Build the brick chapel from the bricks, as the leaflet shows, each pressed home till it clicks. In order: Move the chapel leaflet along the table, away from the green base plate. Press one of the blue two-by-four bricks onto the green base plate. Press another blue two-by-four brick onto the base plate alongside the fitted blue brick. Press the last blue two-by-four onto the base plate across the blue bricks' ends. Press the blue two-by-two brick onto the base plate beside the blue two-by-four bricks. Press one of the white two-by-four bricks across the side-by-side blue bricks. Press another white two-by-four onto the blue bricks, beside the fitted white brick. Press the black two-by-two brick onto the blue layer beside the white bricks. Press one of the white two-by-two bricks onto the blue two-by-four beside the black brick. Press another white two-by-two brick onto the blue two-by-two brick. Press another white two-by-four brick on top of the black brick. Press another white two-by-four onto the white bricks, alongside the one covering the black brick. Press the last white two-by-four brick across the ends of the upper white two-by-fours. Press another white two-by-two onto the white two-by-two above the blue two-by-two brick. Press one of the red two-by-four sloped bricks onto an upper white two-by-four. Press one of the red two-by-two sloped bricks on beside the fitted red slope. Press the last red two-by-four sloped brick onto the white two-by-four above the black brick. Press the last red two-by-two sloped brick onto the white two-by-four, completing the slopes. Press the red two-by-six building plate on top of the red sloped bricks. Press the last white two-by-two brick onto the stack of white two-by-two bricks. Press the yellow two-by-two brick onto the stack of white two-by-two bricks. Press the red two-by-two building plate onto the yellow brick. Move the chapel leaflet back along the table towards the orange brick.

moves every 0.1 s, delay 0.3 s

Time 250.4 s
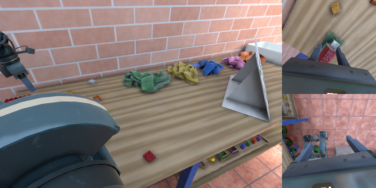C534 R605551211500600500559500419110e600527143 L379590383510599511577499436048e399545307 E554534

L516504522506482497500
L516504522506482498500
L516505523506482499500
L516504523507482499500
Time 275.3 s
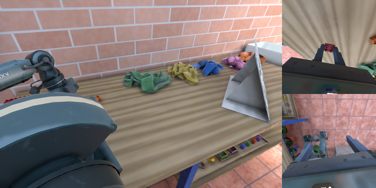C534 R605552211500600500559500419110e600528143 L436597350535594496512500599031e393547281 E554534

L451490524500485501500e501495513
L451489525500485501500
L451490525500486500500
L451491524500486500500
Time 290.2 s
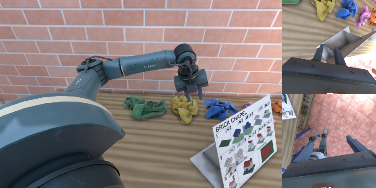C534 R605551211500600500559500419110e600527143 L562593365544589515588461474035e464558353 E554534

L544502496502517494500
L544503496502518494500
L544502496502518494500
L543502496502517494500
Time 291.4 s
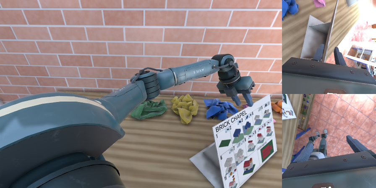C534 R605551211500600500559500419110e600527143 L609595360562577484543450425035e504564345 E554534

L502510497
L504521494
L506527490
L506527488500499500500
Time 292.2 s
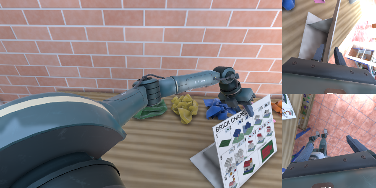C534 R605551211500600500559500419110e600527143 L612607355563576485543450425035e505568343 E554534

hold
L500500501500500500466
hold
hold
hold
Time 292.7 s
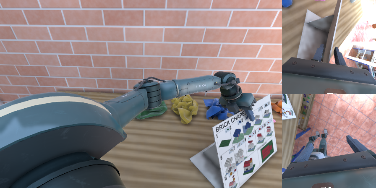C534 R605551211500600500559500419110e600527143 L613610354563576485543450425035e506570342 E554534

hold
hold
hold
hold
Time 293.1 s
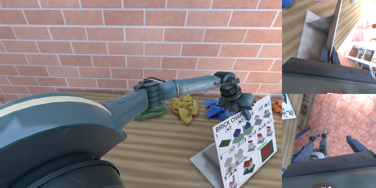C534 R605551211500600500559500419110e600527143 L613609354563576485542450425003e506570342 E554534

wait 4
L497483501500501500500
L491468502
L474468503500503499500
L455482504500505499500
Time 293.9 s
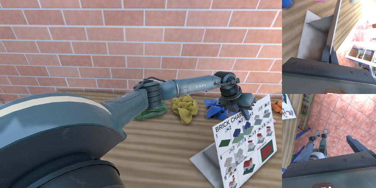C534 R605551211500600500559500419110e600527143 L612608354562577485542451424003e505569343 E554534

L444492507499506499500
L443495506499507500500
L444497506500507500500
L445497505500506499500
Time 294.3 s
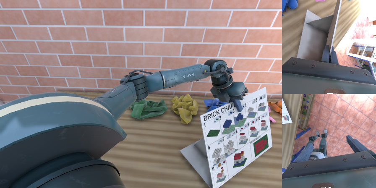C534 R605551211500600500559500419110e600527143 L598599356562577482538451422003e495567348 E554534

L443497506499506499500
L443496506499506500500
L443497506500506500500
L444497506500506500500
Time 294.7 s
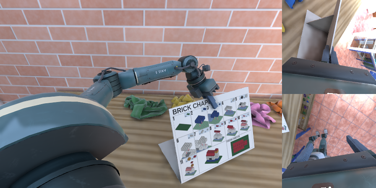C534 R605551211500600500559500419110e600527143 L571598359559576475530450418003e466566352 E554534

L443496506500506500500
L443496506500506500500
L443497507500506500500
L443497507500506500500
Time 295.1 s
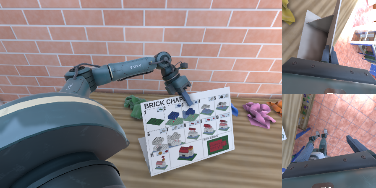C534 R605551211500600500559500419110e600527143 L549597361557577470523450417003e451562350 E554534

L443497507500506500500
L443497506500506500500
L444497506500506500500
L443497506500506501500e480479483
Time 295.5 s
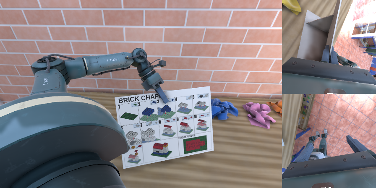C534 R605551211500600500559500419110e600527143 L521596365554576464514450414003e429549342 E554534

L444498506500506501500e483484484
L444498507500506500500
L443498507499506500500
L443499506499506501500
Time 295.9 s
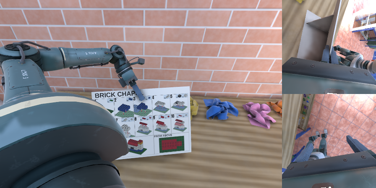C534 R605551211500600500559500419110e600527143 L499595367550576460507450414003e421541336 E554534

L444502506500506501500
L447508505500506501500
L455520504500505501500
L468529503500505501500
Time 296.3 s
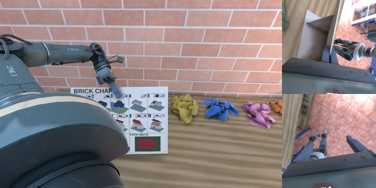C534 R605551211500600500559500419110e600527143 L475594370547576455499449414003e416535330 E554534

L483527502
L495520501
L499512500499500500500
L500508499
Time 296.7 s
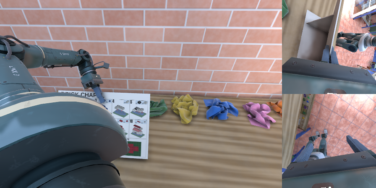C534 R605551211500600500559500419110e600527143 L458604372543576452493450414003e416535330 E554534

L500506500
L500505500
hold
hold
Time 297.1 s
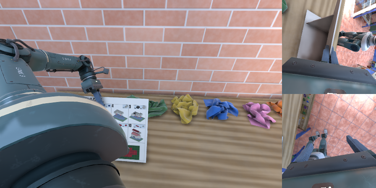C534 R605551211500600500559500419110e600527143 L457610372543576451492449414003e417537332 E554534

hold
L501500500
L501501500
L500502500
L500503499
hold
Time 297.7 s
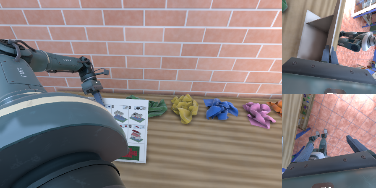C534 R605551211500600500559500419110e600527143 L457610372543576451492449414003e417537332 E554534

hold
L500502499500500500523
L500499501
L500489506
L501478512
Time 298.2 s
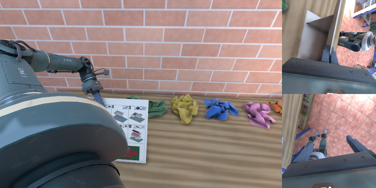C534 R605551211500600500559500419110e600527143 L457610372543576451492449414003e417538332 E554534

L503469514
L504464511
L506466494
L508471475e484483480
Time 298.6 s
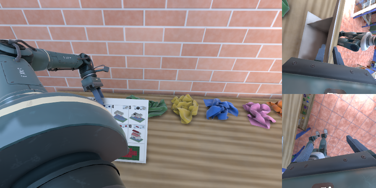C534 R605551211500600500559500419110e600527143 L457604376543576451492449414026e418538333 E554534

L509476467
L508481469
L507486476
L504491484
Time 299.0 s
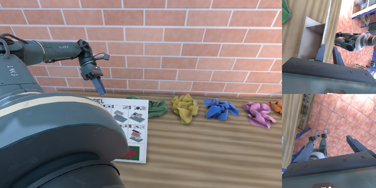C534 R605551211500600500559500419110e600527143 L460590371543576452493450414026e413532326 E554534

L502495492
hold
hold
hold
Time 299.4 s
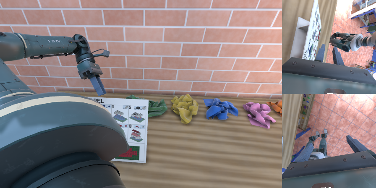C534 R605551211500600500559500419110e600527143 L462585361543576452493450414026e410527320 E554534

hold
hold
hold
hold
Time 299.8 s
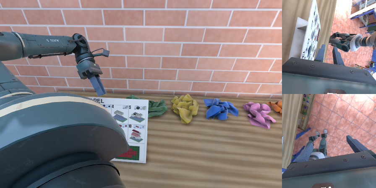C534 R605551211500600500559500419110e600527143 L463584361543576451492449414026e410527320 E554534

hold
hold
hold
hold
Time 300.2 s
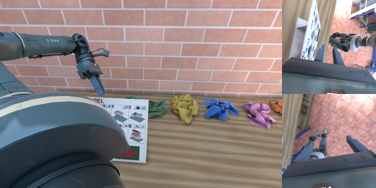C534 R605551211500600500559500419110e600527143 L462584361543576451492449414026e410527320 E554534

done
